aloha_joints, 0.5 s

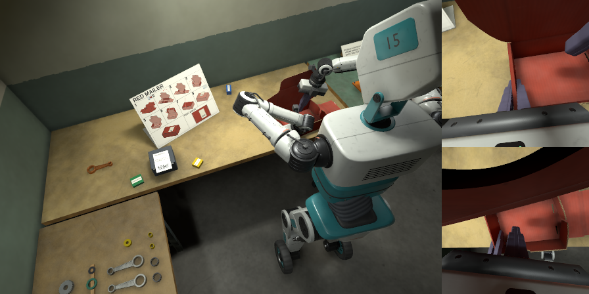R joints 104 15 -110 87 -71 60 -102, 487 26 920, 4 26 -97, -20 -94 -26, 0. L joints 92 25 -122 125 -139 82 -55, 437 126 827, 56 12 -82, 20 -98 0, 8. Torso joints 355. Base. Camera -380 553 1895, 60 -6 -80, -20 -98 -7
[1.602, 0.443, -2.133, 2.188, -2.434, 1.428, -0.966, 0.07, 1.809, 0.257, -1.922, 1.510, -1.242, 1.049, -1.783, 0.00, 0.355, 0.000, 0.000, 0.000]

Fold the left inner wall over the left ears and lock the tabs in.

[1.603, 0.446, -2.133, 2.191, -2.437, 1.427, -0.964, 0.00, 1.703, 0.088, -1.838, 1.315, -1.203, 1.048, -2.218, 0.00, 0.354, 0.000, 0.000, 0.000]
